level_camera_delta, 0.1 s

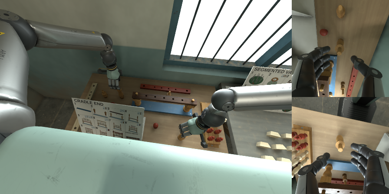R 240 631 143, -3 100 0, -99 -3 -12, 54, tips 0 -37 145, 23 35 146, 0 35 146, -23 35 146. L -199 632 470, -1 100 -4, 13 4 99, 54, tips 0 37 145, 23 -35 147, 0 -35 147, -23 -35 147. Base. Head 8 60. Camera 1540, 0 87 50, 100 0 0

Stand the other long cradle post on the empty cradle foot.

R500522498499500501499t500500499i500501500m500500500r500501500 L499521496500500499499t500500500i500500500m500500500r500500500 B500500500
